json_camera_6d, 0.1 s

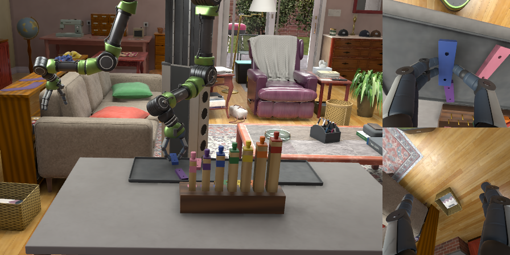R -749 -125 2307, -3 95 31, -53 25 -81, 126, tips 0 -75 146, 12 74 147, -12 74 147. L -74 127 1815, -2 98 22, 99 -1 12, 22, tips 0 19 144, 12 -20 146, -12 -20 146. Base. Camera 722, 3 -95 -31
{"right": {"position": [-0.749, -0.125, 2.307], "rotation": [0.850, 0.184, -0.494, -0.526, 0.247, -0.814], "gripper": 0.126, "thumb": [0.000, -0.075, 0.146], "index": [0.012, 0.074, 0.147], "middle": [-0.012, 0.074, 0.147]}, "left": {"position": [-0.074, 0.127, 1.815], "rotation": [-0.117, -0.219, 0.969, 0.993, -0.006, 0.119], "gripper": 0.022, "thumb": [0.000, 0.019, 0.144], "index": [0.012, -0.020, 0.146], "middle": [-0.012, -0.020, 0.146]}, "base": [0.000, 0.000, 0.000]}

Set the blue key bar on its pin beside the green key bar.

{"right": {"position": [-0.748, -0.125, 2.307], "rotation": [0.850, 0.185, -0.493, -0.526, 0.246, -0.814], "gripper": 0.126, "thumb": [0.000, -0.075, 0.146], "index": [0.012, 0.074, 0.147], "middle": [-0.012, 0.074, 0.147]}, "left": {"position": [-0.038, 0.117, 1.755], "rotation": [-0.108, -0.219, 0.970, 0.994, -0.006, 0.109], "gripper": 0.007, "thumb": [0.000, 0.004, 0.138], "index": [0.012, -0.006, 0.142], "middle": [-0.012, -0.004, 0.140]}, "base": [0.000, 0.000, 0.000]}
